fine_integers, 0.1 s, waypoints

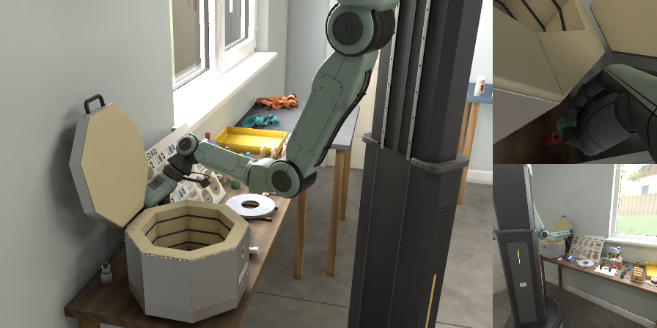R 438 -427 93, 16 -14 -98, 96 27 12, 7, tips 20 43 148, 31 73 150, 8 66 149, -14 50 68. Base. Camera 833 891 846, -44 -81 -38, -88 47 1
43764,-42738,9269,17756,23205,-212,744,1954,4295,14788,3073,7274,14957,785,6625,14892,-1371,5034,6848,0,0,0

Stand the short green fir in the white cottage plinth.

38404,-42352,12087,20059,21367,-16,38,1953,5042,14598,2959,6841,14870,779,6356,14793,-1370,5147,6741,-27,0,7
